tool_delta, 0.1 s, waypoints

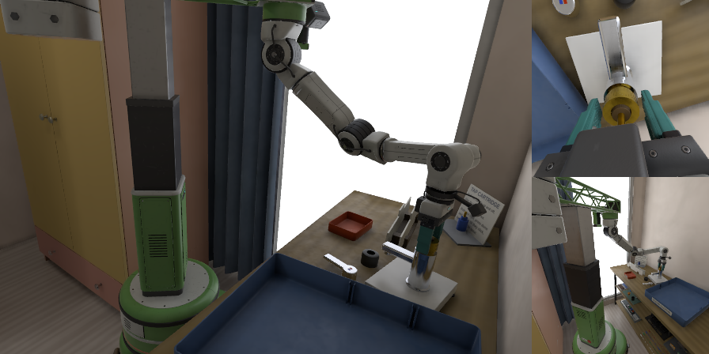R 438 421 733, 0 100 0, 71 0 70, 60. Base. Camera 582, 2 34 94, 100 -5 0

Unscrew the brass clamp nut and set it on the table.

R501500501500500498460 B500500500
